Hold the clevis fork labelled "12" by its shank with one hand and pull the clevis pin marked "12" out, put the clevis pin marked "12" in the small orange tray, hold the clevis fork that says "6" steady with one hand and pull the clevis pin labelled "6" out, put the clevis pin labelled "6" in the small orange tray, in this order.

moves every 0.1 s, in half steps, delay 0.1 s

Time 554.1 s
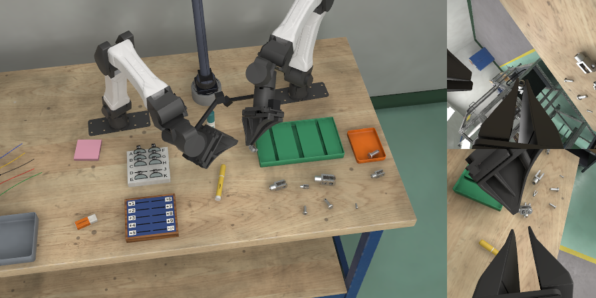C552 R505793490572568515555458428019 L514808493492559420572559537009

R513498483546514497500 L474484504
R509500488537510499500 L487492501495506503500
R508500492529506499500 L494498501498504501500
R506500493 L496502501
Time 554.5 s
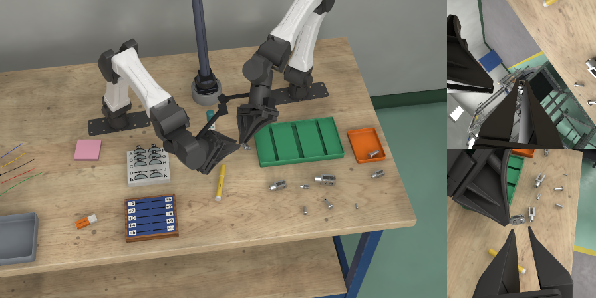C552 R507794488573564523550472418019 L510806492488556418572562532009

hold
R503498495513502499500
hold
R503500495 L493500502500502502500
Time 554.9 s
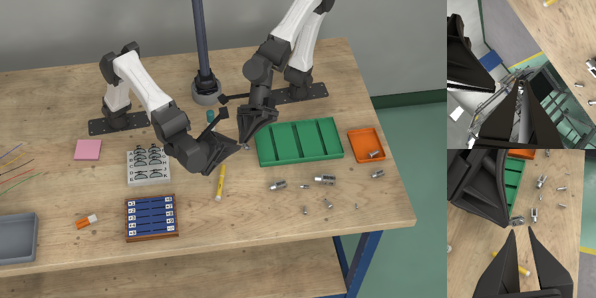C552 R507794488573563526549477416019 L511806492488556418572562532009

R509508498507502498500 L496498501
R516516502507500498500 L498496500500500502500
R519522505505500495500 L499496498
R523526506
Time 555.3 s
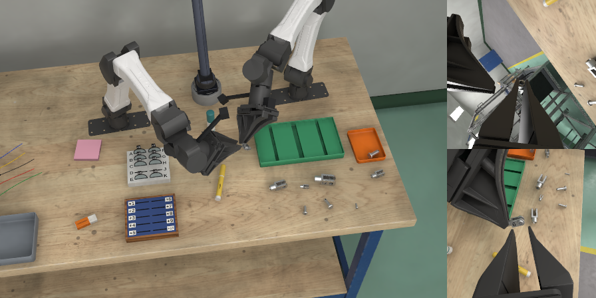C552 R508794488574563526549477416019 L511806492489556418572562532009

R523530508
R526526511505498495500
R526524511
R526528511505498495500
